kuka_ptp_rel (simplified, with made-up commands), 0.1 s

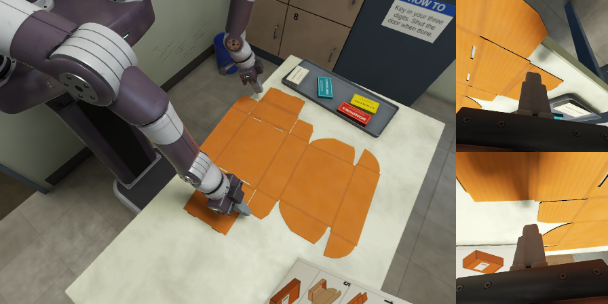R joints -19 77 20 66 7 -19 -4, 583 -15 857, 56 15 -82, -26 97 0, 0. L joints 38 60 39 92 -8 -35 -3, 363 401 854, 38 19 -91, -45 89 0, 0. Torso joints 884. Base. Camera 670 -198 1519, -31 40 -86, 81 59 -1

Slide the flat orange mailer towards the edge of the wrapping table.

R: PTP_REL {A1 -0.04, A2 1.74, A3 -0.37, A4 -1.48, A5 0.43, A6 -0.09, A7 -0.15}
L: PTP_REL {A1 0.13, A2 1.58, A3 -0.16, A4 -1.51, A5 0.25, A6 -0.12, A7 -0.42}
